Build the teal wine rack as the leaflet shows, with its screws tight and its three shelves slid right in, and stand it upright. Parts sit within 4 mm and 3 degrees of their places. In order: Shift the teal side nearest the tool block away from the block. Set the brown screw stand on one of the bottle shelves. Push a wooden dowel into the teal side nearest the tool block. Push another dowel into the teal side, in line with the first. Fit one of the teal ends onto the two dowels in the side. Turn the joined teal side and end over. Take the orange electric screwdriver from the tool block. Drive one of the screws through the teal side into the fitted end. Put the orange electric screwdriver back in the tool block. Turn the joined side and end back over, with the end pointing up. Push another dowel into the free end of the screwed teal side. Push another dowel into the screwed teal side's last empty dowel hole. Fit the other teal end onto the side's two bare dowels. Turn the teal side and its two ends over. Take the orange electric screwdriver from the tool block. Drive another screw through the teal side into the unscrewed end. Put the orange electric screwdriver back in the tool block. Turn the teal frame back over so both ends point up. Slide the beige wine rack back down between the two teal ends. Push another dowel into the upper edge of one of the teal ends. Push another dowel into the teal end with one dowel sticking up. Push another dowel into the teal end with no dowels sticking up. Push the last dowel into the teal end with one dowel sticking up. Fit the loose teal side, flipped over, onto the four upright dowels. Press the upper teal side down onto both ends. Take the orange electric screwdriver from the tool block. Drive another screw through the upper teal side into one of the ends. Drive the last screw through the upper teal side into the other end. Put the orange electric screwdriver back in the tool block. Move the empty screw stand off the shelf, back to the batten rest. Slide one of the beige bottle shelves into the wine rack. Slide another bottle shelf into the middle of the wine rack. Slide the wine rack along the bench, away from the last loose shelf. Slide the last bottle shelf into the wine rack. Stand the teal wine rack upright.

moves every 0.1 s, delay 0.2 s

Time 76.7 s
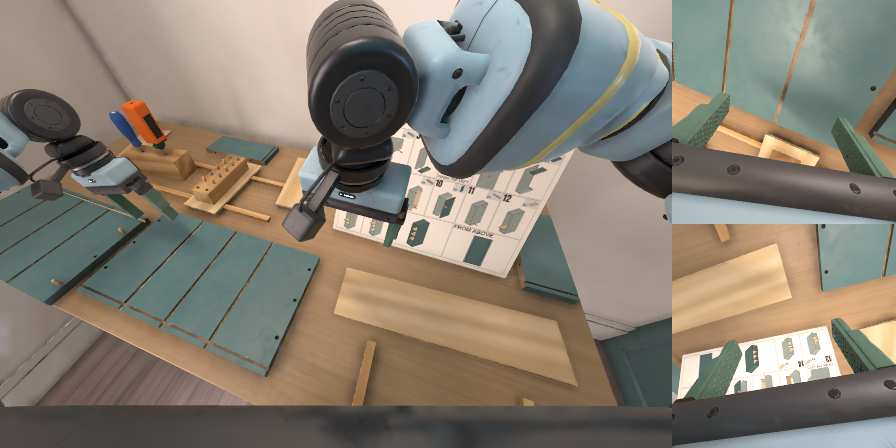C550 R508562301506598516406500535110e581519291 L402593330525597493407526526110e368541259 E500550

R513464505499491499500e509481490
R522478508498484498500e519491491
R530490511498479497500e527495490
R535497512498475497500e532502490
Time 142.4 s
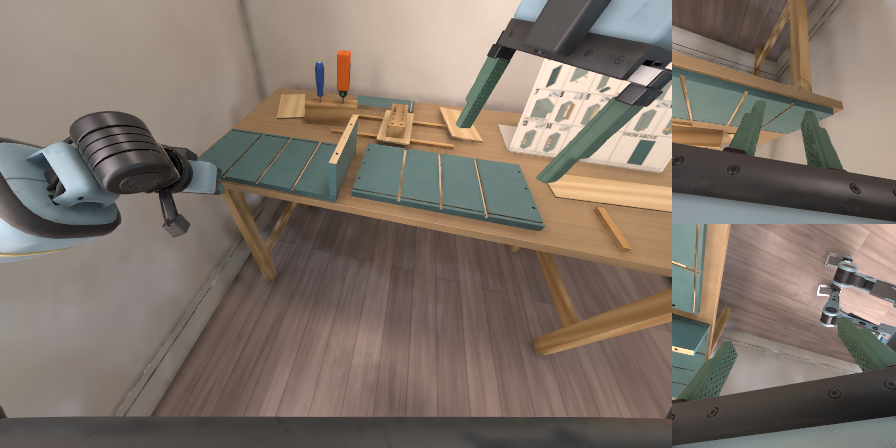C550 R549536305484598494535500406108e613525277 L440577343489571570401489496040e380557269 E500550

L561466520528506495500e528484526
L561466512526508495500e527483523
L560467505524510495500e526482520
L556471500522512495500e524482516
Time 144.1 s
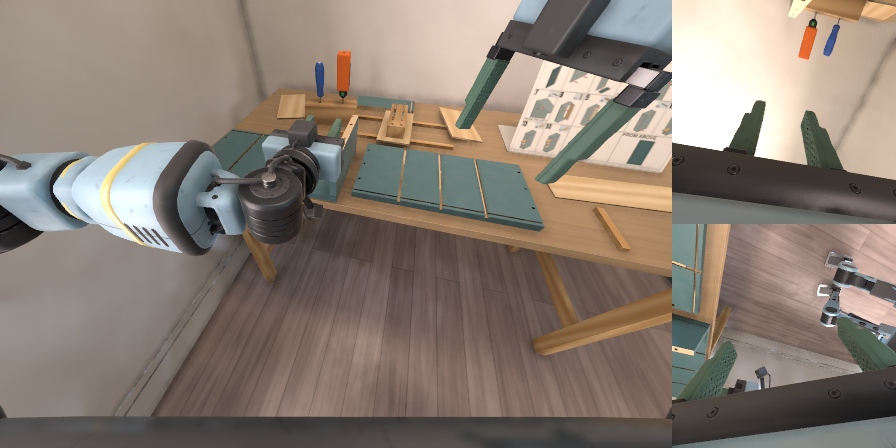C550 R549536305484598494535500406108e613525277 L497549347526500597403500526040e406540289 E500550

L500543500500500500503e503524500
L500550500e504529499
L500552500501500500500e505530498
L499551500e506529497
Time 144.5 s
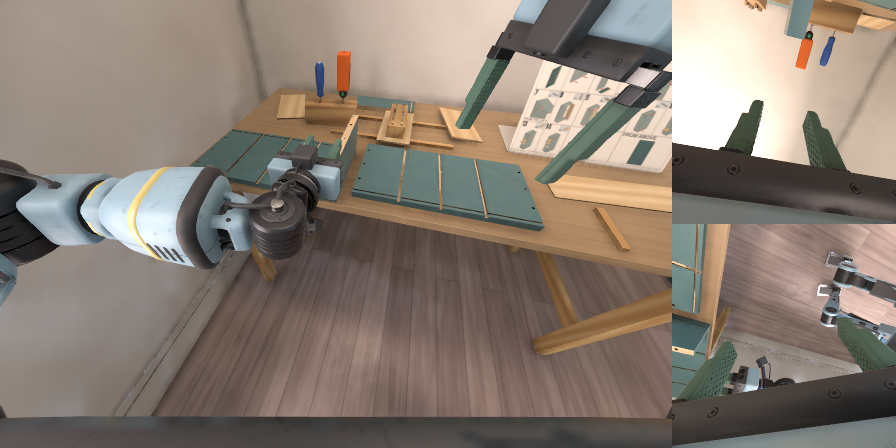C550 R549536305484598494535500406108e613525277 L497563347526500597403500526044e407550288 E500550

L499548500e506527497
L500536501
L500523500
L500510500
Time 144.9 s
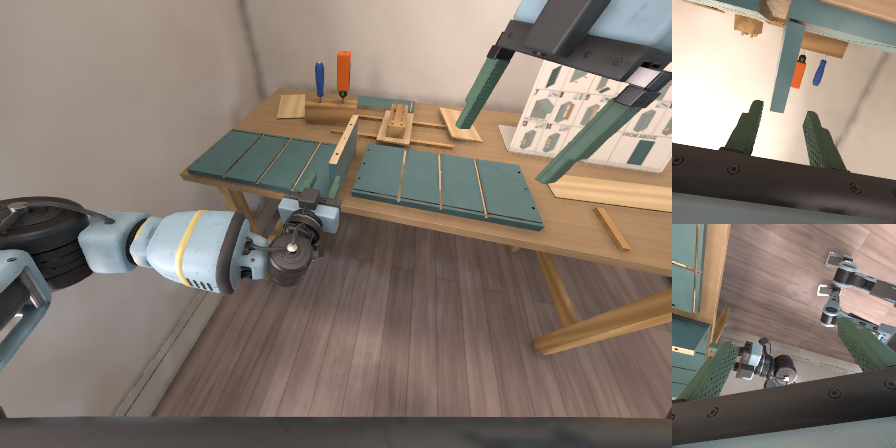C550 R549536305484598494535500406108e613525277 L497584347526500597403500526044e409561287 E500550

hold
hold
hold
hold
hold
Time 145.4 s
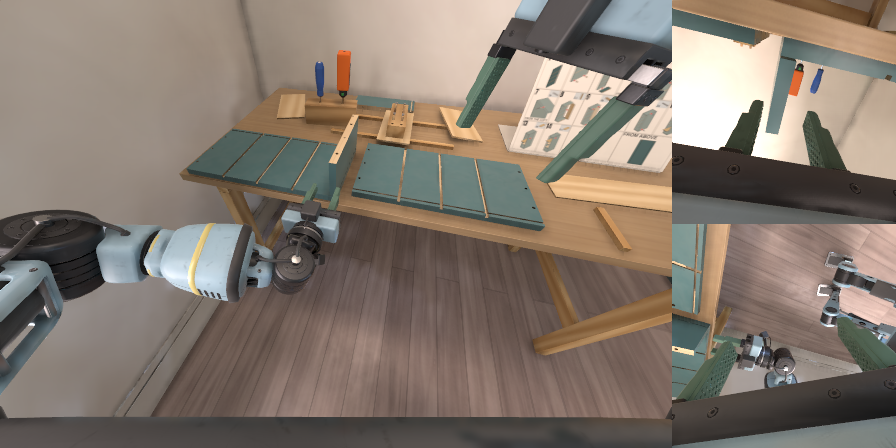C550 R549535305484598494535500406108e613525277 L497588347526499597403500526044e410563287 E500550

hold
L500499500
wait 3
L501500505
L502500510
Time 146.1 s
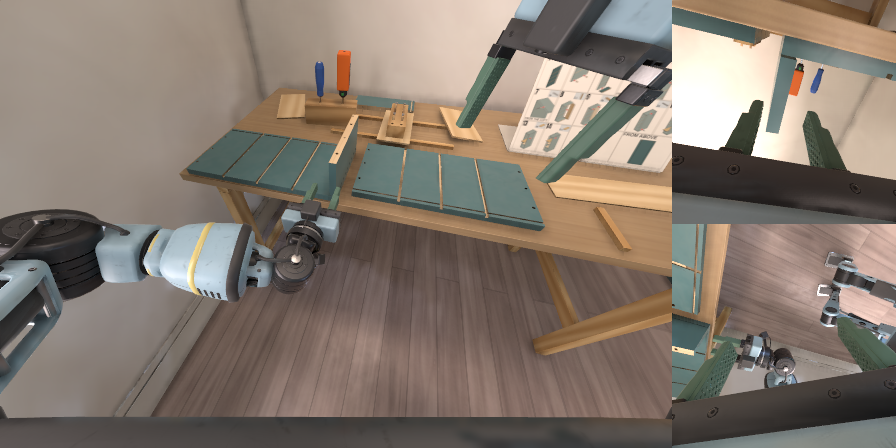C550 R549535305484598494535500406108e613525277 L497588347526500597403500526044e410563287 E500550

L505500518e509496504
L507500525e512495505
L507500529e513497505
L507500528e513498505
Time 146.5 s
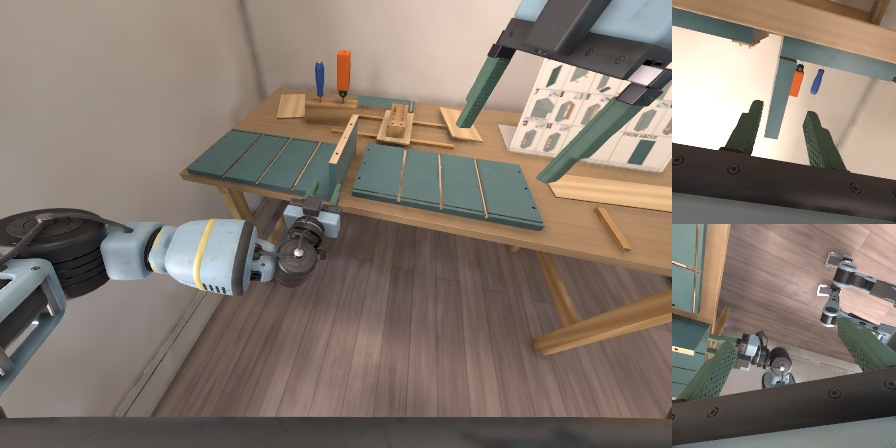C550 R549536305484598494535500406108e613525277 L498588353526499597403500526044e413562288 E500550

L507500526e514498505
L506499524
L504499517
L502500511
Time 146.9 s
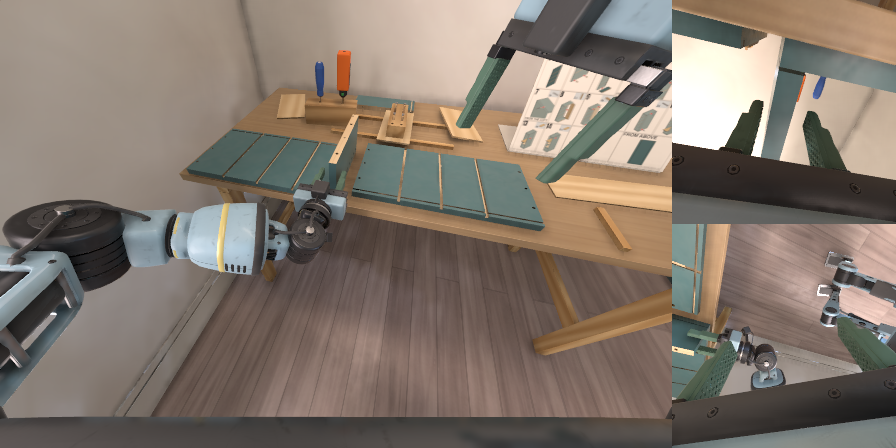C550 R549535305484598494535500406108e613525277 L501588365526499597403500526044e419561290 E500550

hold
L501500501
L500500500
hold
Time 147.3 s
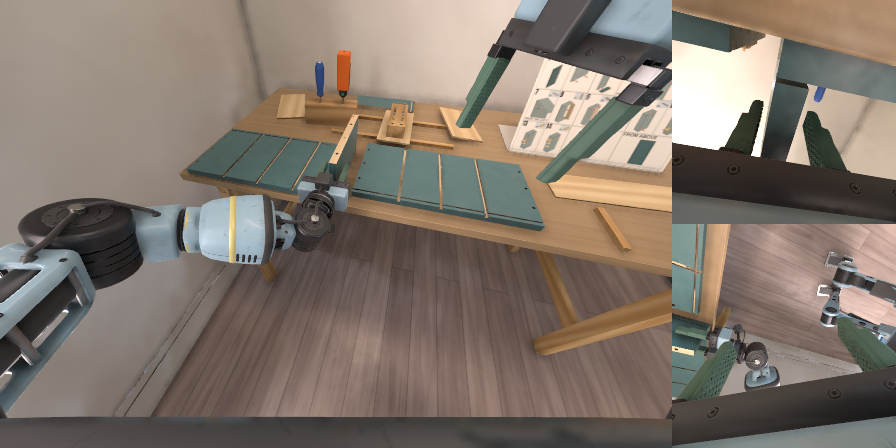C550 R549535305484598494535500406108e613525277 L502588369526500597403500526044e420561290 E500550

L500500500500499501460
L500500500500499501460
L500500500500500500466
hold
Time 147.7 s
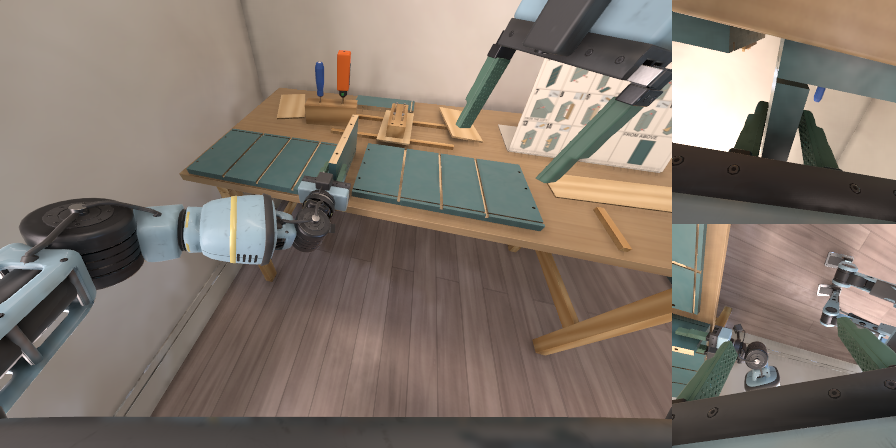C550 R549535305484598494535500406108e613525277 L503588369526500597403499526020e421561291 E500550

hold
hold
L495493502500499499500
L493483502499499497500e494490501
L490465503498498492500e489482501
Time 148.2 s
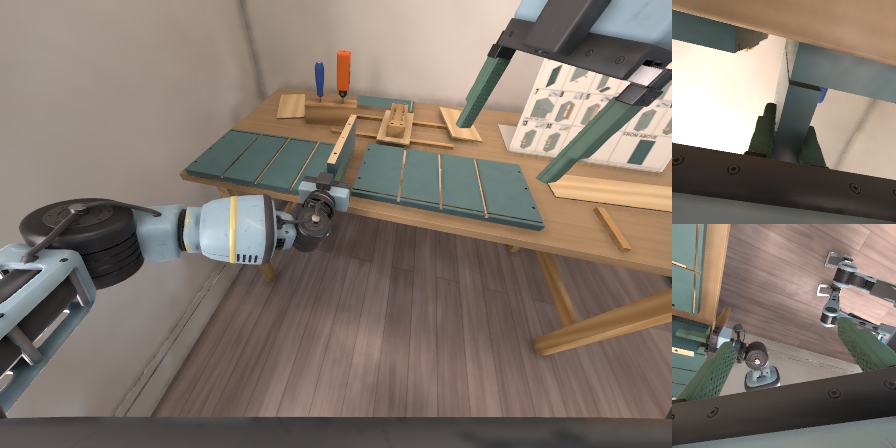C550 R549535305484598494535500406108e613525277 L503588369527500596404500527018e420561290 E500550

L489451503498498488500e485479500
L485445504498498486500e482478499
L483444504497499486500e482477498
L481444505497499486500e481478496
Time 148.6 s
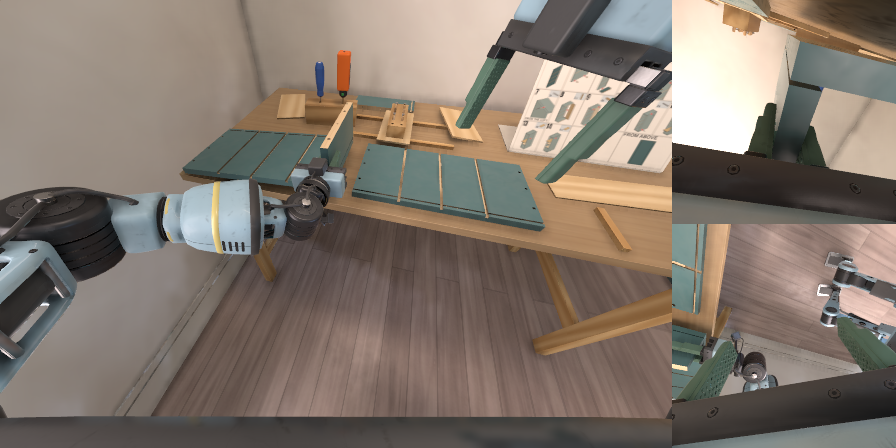C550 R549536305484598494535500406108e613525277 L499574370527501596404513527018e413553290 E500550

L480446505498498486500e483481495
L479447505498498486500e483481494
L478447505497499485500e484479494
L478446505497499485500e484480493
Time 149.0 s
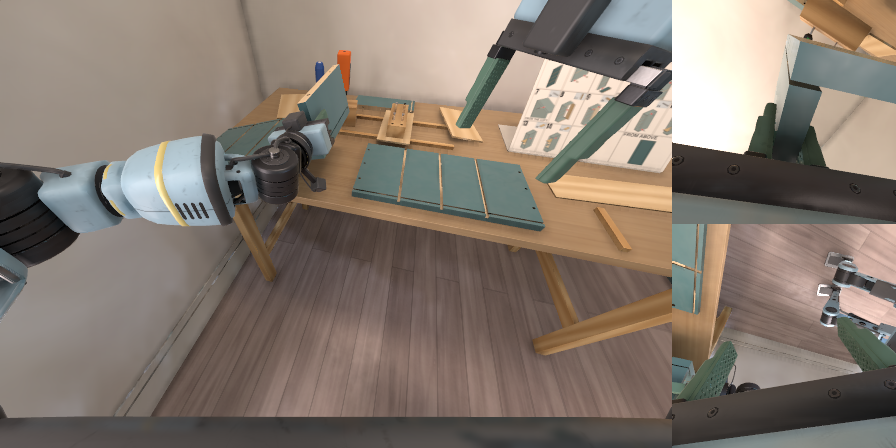C550 R549536305484598494535500406108e613525277 L491552372526501596409533525018e405544288 E500550

L480447505497500484500e487481493
L484446504498500483500e492482495
L490447503498500482500e497483497
L501450500498501481500e505484501
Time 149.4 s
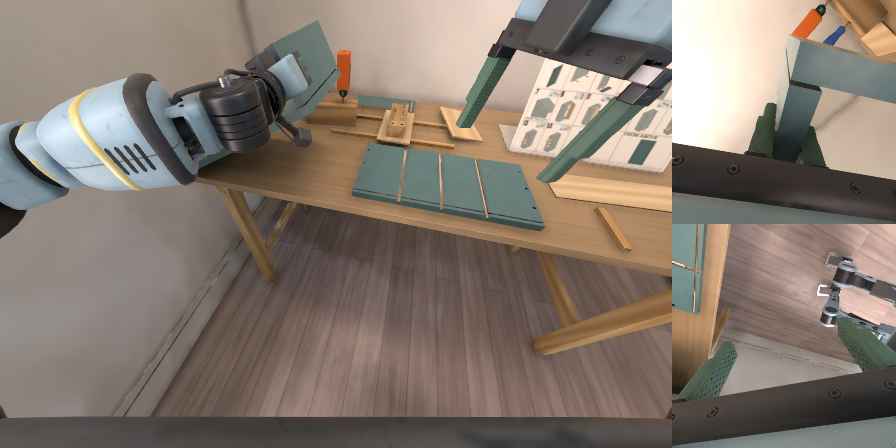C550 R549536305484598494535500406108e613525277 L481530375525502597418554520018e399535285 E500550

L510451498498501480500e511487504
L520455494498502480500e518489507
L523458494497502480500e521491509
L521463494497501480500e521492507
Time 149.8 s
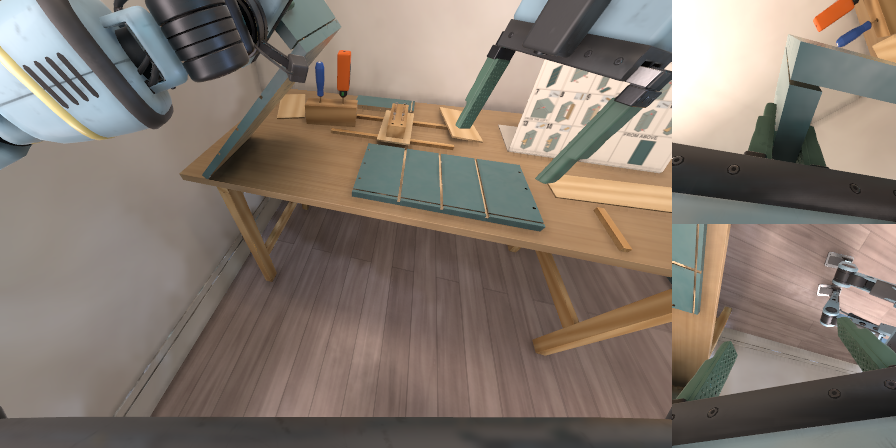C550 R549535305484598494535500406108e613525277 L482509375525502597435574515018e404527286 E500550

L516470496498501480500e518496506
L510475498497500481500e514496504
L507479498497501481500e512499504
L501484498496500481500e506502502
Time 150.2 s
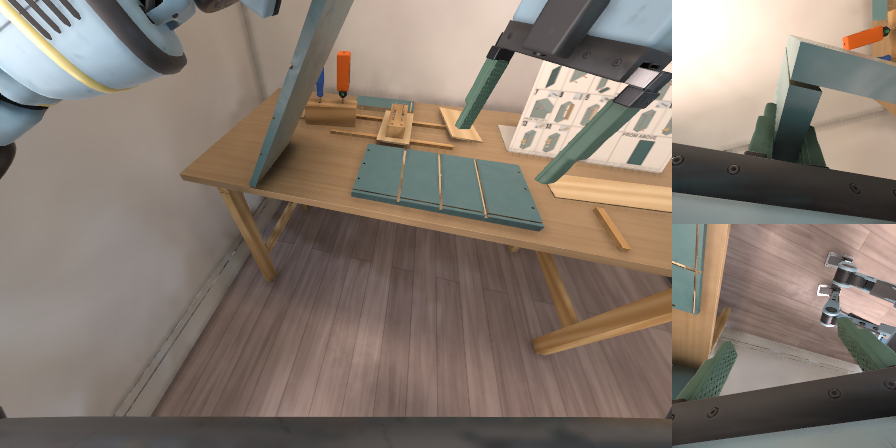C550 R549536305484598494535500406108e613525277 L490496373526501597458590510018e412524289 E500550

L496490500497500481500
L491495502496500481500
L488500503496501481500
L481504504496501481500
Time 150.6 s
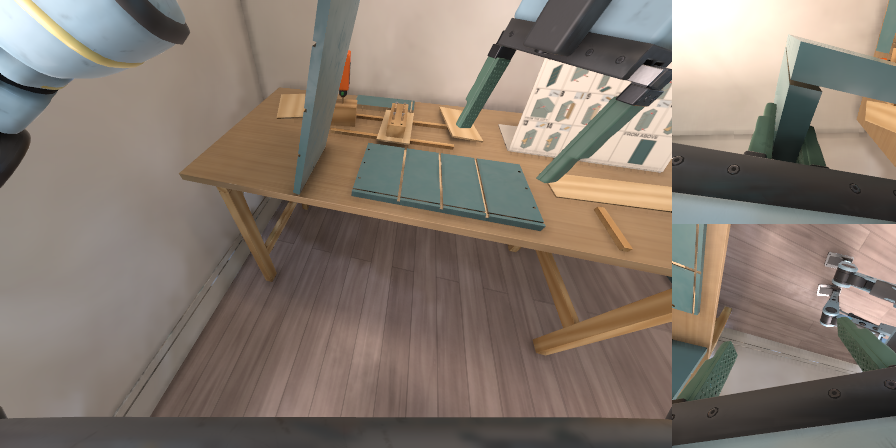C550 R549535305484598494535500406108e613525277 L490491373526501597483599504018e414526290 E500550

L473508506496500482500e483516496
L461510509497499484500e475517492
L453512511497499485500e474519491
L450515513497499485500e472523488
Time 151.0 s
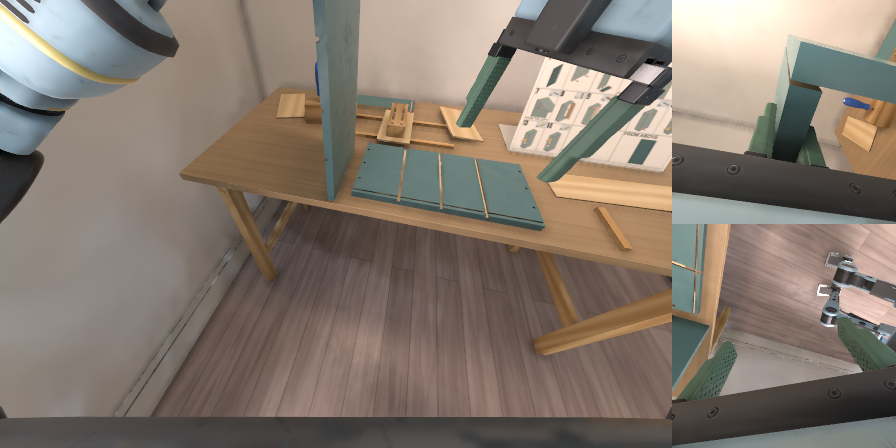C550 R549536305483598494535500406108e613525277 L481495376527500596509600497018e407534288 E500550

L451518513497500485500e473520487
L453521512497500485500e479527488
L455524512497499485500e484531489
L457527511497500486500e485528488
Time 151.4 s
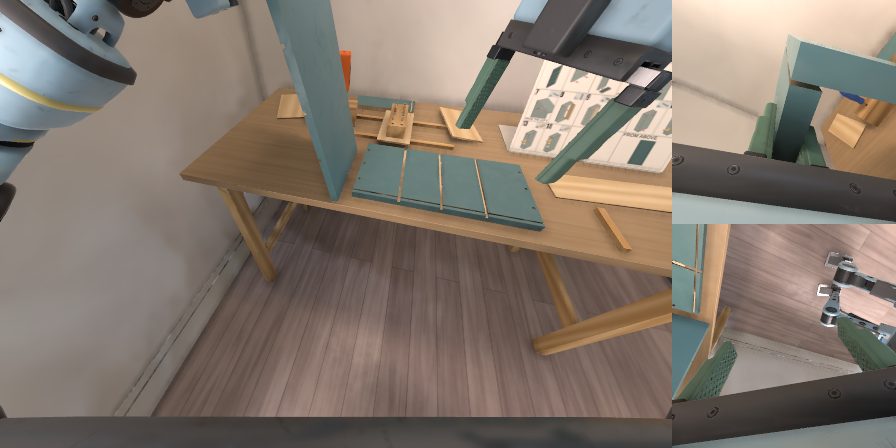C550 R549536305484598494535500406108e613525277 L459502382527500596529595492018e395543283 E500550

L458530512497500486500e487530487
L460533511497500486500e491531488
L462535511497500486500e490526487
L463536510497500487500e489520486
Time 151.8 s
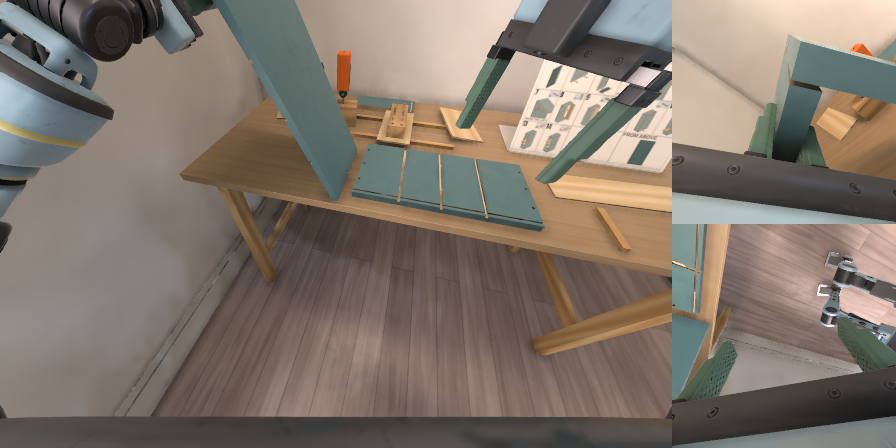C550 R549536305484598494535500406108e613525277 L440514387526500596548587487018e390555278 E500550

L464535509497499488500e490516487
L465537509497499488500e492515488
L467539509497499488500e493513488
L469541508497499488500e494511489
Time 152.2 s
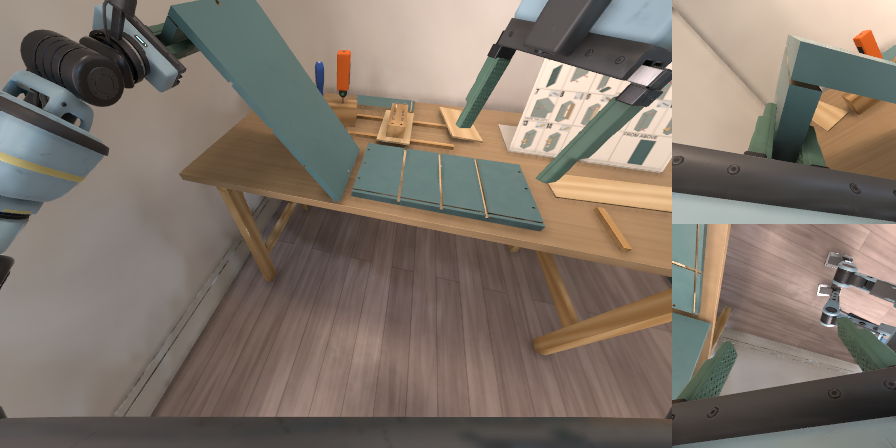C550 R549536305484598494535500406108e613525277 L424530391527500596564574482018e385562272 E500550

L472541507497498488500e494507491
L478535505498498490500e495504494
L484526505499499493500e498501497
L488521505499499494500e499499499
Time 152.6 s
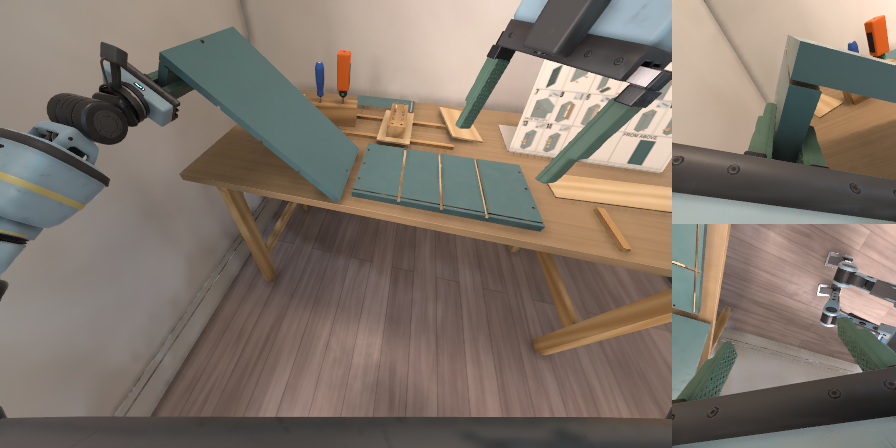C550 R549536305484598494535500406108e613525277 L411549395527500596578559478018e381565267 E500550

L488522504499499494500e501502500
L487523504499499494500e507513501
L488524505499499494500
L488526504499499493500
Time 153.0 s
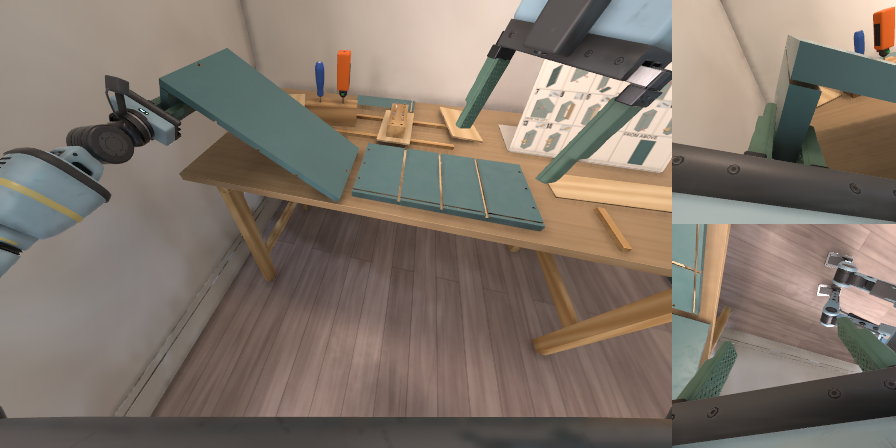C550 R549536305484598494535500406108e613525277 L406560396527500596583550476018e382567267 E500550

L488530504498498492500
L488536504497498490500
L488541504497498488500
L489541504497498488500
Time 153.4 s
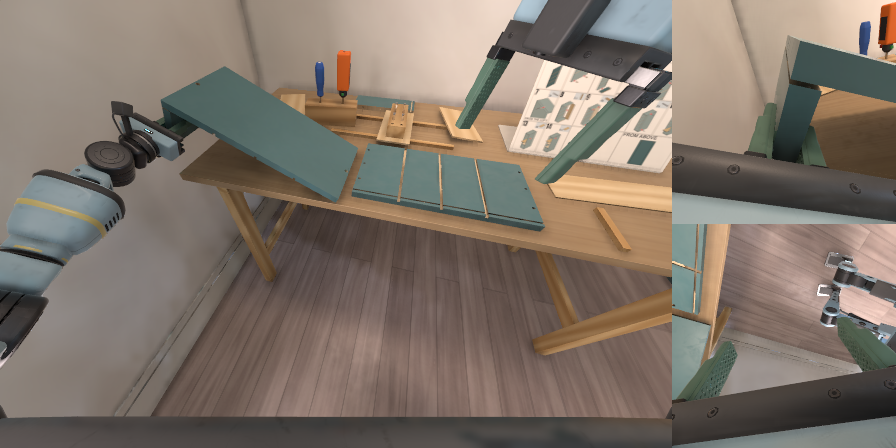C550 R549536305484598494535500406108e613525277 L401573397528500596588540475018e391579268 E500550

L492533503498498490500
L496522502499498494500
L498513501499498497500
L499506501
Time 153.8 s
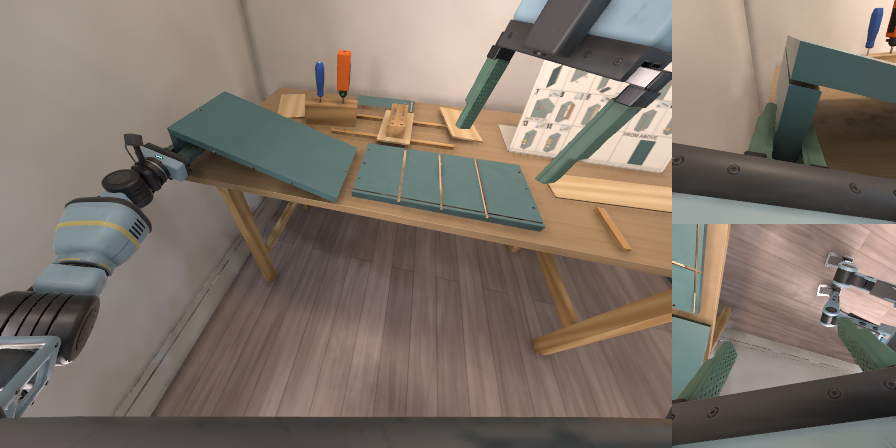C550 R549536305484598494535500406108e613525277 L397589398528500596593526473018e399584270 E500550

L500502501
hold
L500499501
hold
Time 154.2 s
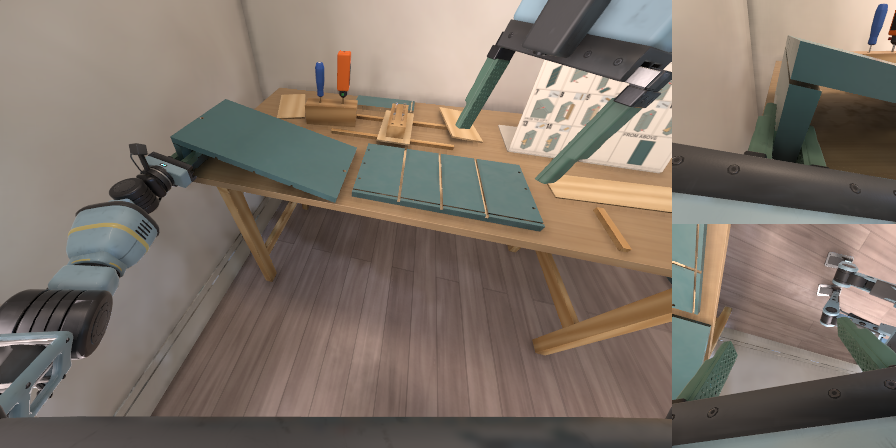C550 R549536305484598494535500406108e613525277 L397593399527500596594522473018e401585272 E500550

hold
L500501501
L500502501
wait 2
L500503501
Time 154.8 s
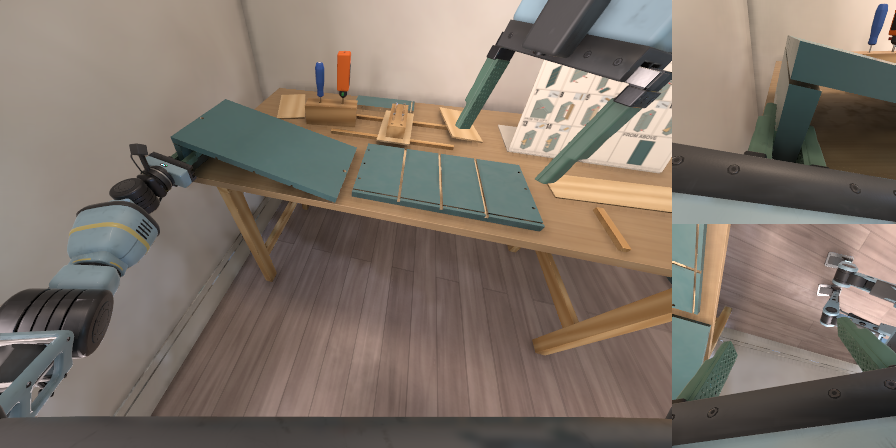C550 R549536305484598494535500406108e613525277 L397593399527500596594522473018e402585272 E500550

L500505501
hold
hold
L500499500500500500500
hold
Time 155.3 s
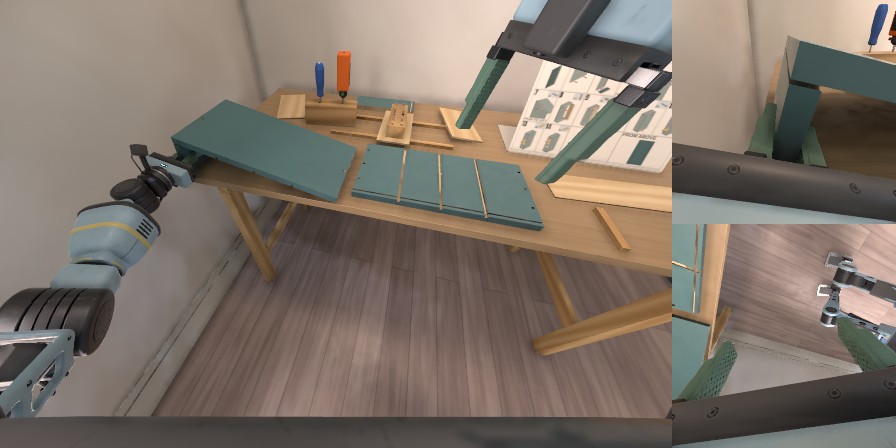C550 R549536305484598494535500406108e613525277 L397593399527499596594522474018e402585272 E500550

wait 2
L500498500
hold
R500500500
hold
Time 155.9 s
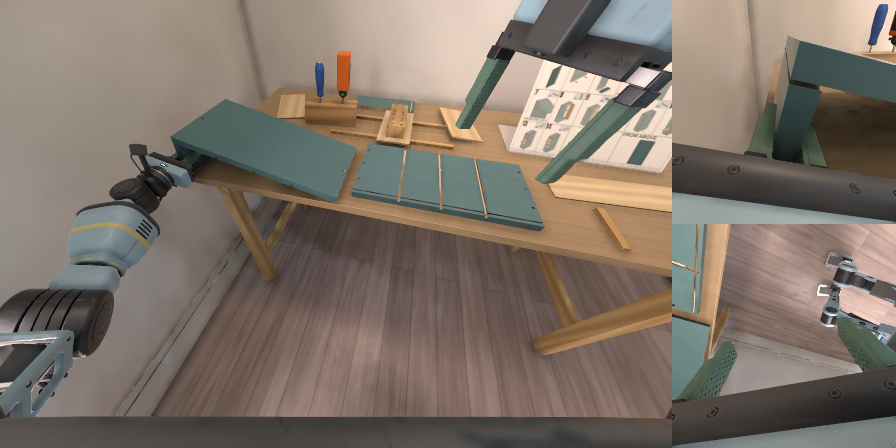C550 R549536305484598494535500406108e613525277 L397593399527500596594522474018e402585272 E500550

hold
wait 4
L500501500500500500522
L501504500500499501500
L501507500
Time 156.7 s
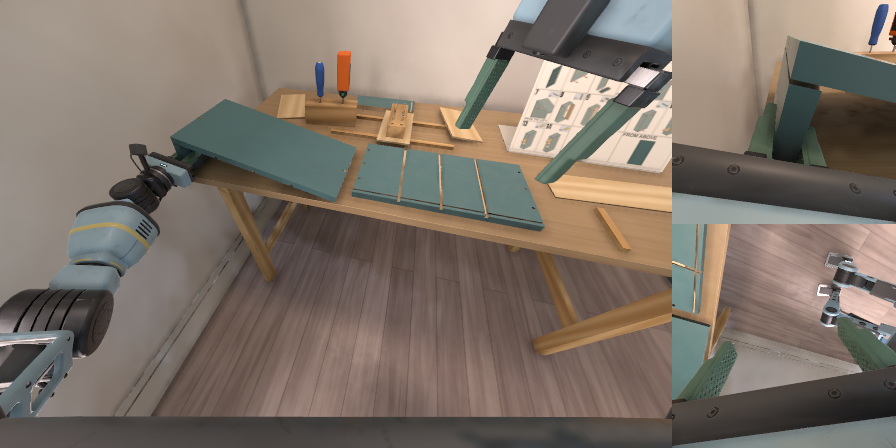C550 R549536305484598494535500406108e613525277 L397593399527499596594522474025e402585272 E500550

L500506500
hold
hold
L500500499
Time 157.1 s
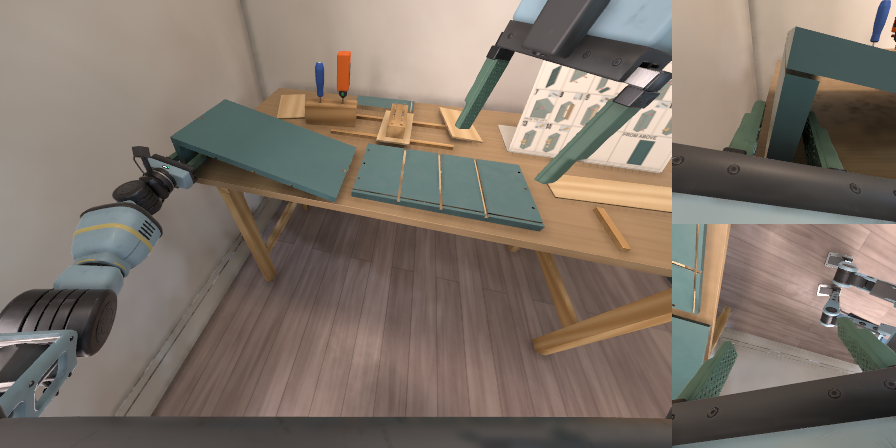C550 R549536305484598494535500406108e613525277 L397595399526500596594523475040e402585272 E500550

hold
L498501496
L497500490
L493500479
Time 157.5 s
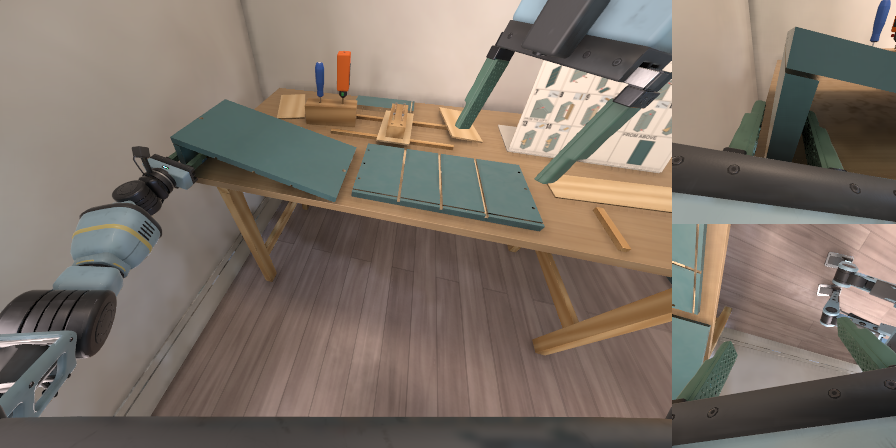C550 R549536305484598494535500406108e613525277 L396595398526500596594523474040e402586271 E500550

L490499465
L489494459
L490482462
L493467472
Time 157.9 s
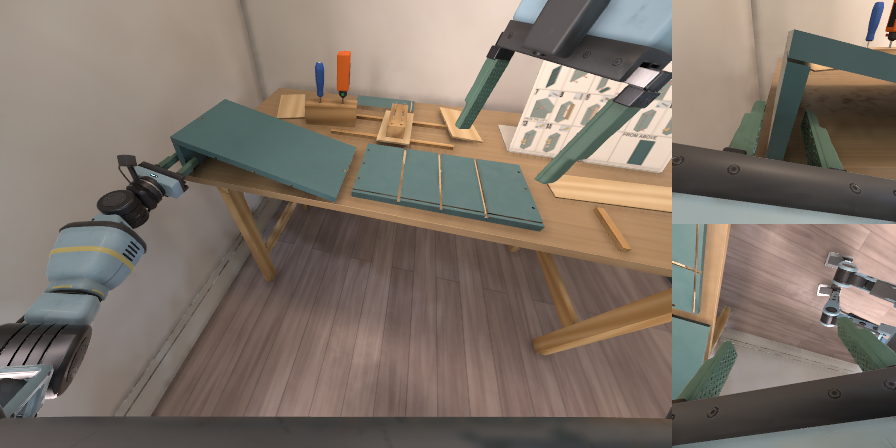C550 R549536305484598494535500406108e613525277 L393594385526500597594523475040e391593256 E500550

L496455481
L497448487e457450486
L497446488e460440489
L496451489500500500500e469441491
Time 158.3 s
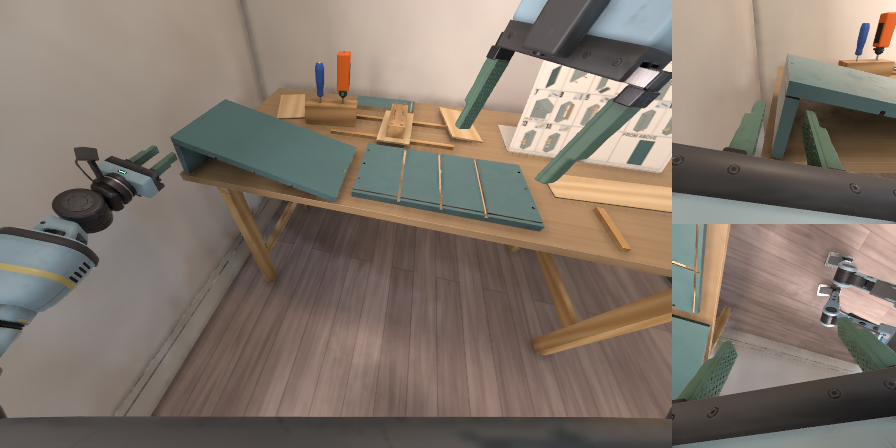C550 R549536305484598494535500406108e613525277 L391576376526500596594523474040e373579246 E500550

L497459490e479450493
L498466492
L498471493
L498476494
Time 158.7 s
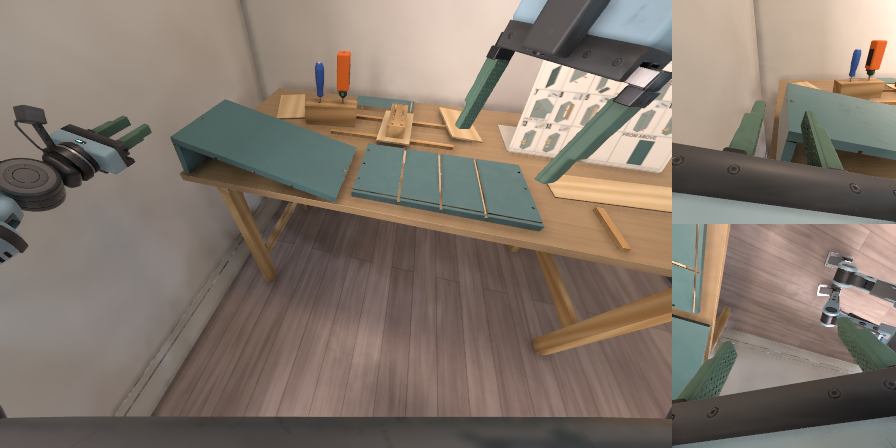C550 R549536305484598494535500406108e613525277 L390558372526500597594523475040e362557243 E500550

L499483496
hold
L500498500
hold
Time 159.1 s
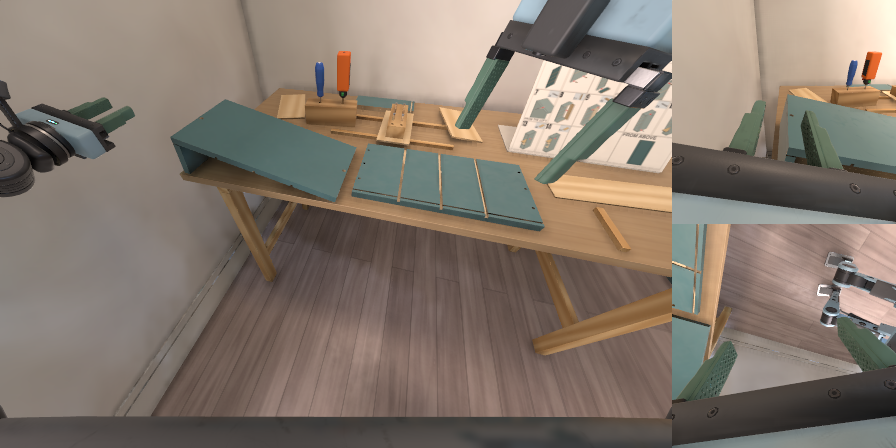C550 R549536305484598494535500406108e613525277 L389550370526500596594523474040e360549241 E500550

hold
L501500500
L505500500500501502500
L512499500500503505500
L522498499499507509500
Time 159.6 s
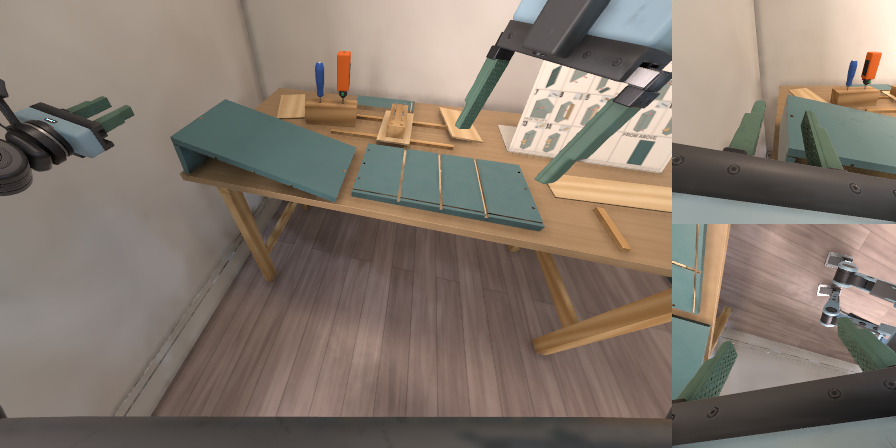C550 R549536305484598494535500406108e613525277 L389551370527500596594523474040e360548241 E500550

L532496497499511514500
L541495494500514518500
L548496490500517522500
L554496486501520526500e504488511
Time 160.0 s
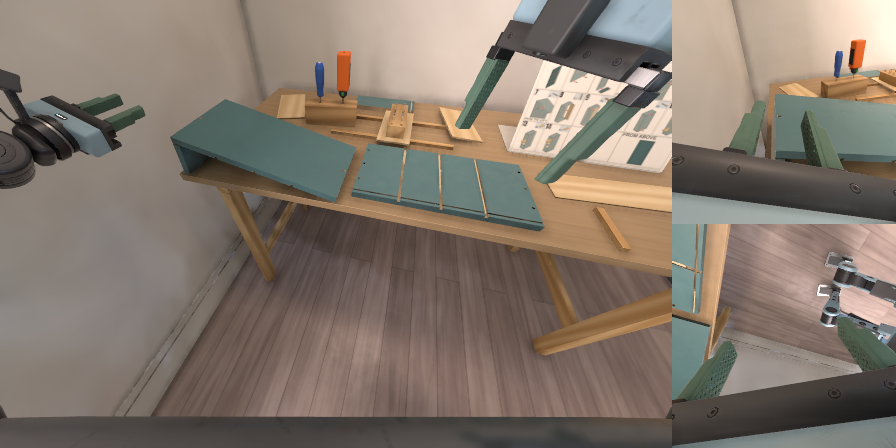C550 R549536305484598494535500406108e613525277 L400549369538506592585538463040e361546244 E500550

L557496481503523529500e504486510
L557496474505526532500e505484512
L555499468507528535500e505483510
L550500463508530537500e506481511
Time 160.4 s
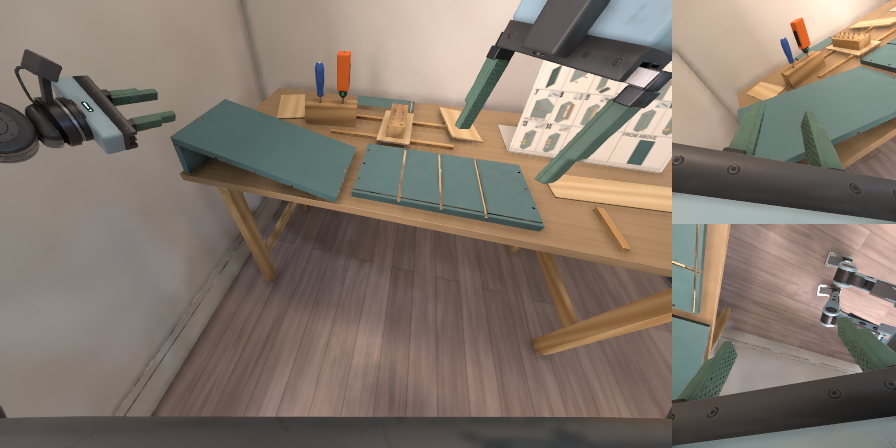C550 R549536305484598494535500406108e613525277 L423548362559522578549567444040e363541248 E500550

L543502459509532538500e506479511
Re500502500 L534505456510534538500e507477509
L524505454510535538500e507476507
L514505454509534538500e507475505
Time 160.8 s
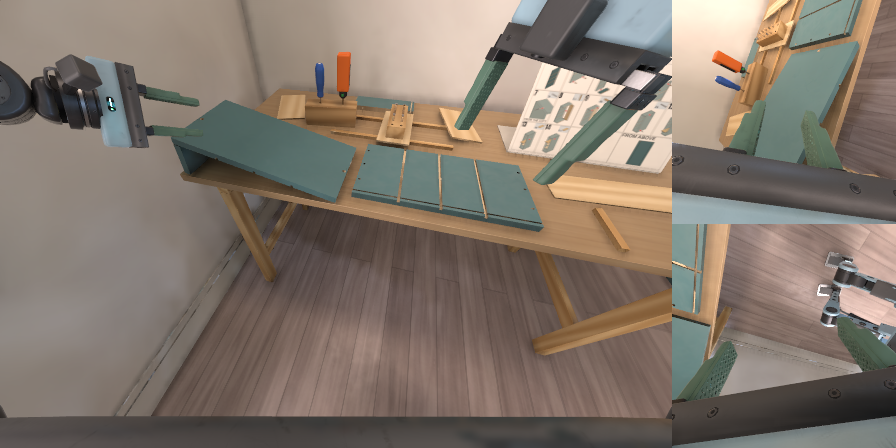C550 R549536306484598494535500406108e613526277 L443549345569550553479583448040e365532252 E500550

L505505457508534536500e508473504
L497503460507533534500e507473501
L490502463506530533500e506476499
L485500467504527530500e506479499
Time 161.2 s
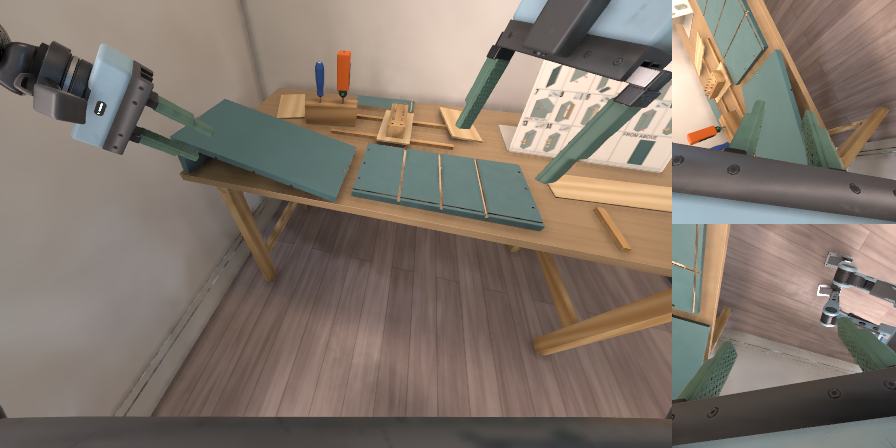C550 R549536305484598494535500406108e613525277 L448550326554579530421559486040e368521253 E500550

L483498472502525527500e506481499
L483497477501521524500e506481498
L484496481500517520500e505484497
L487495485499513515500e504487497
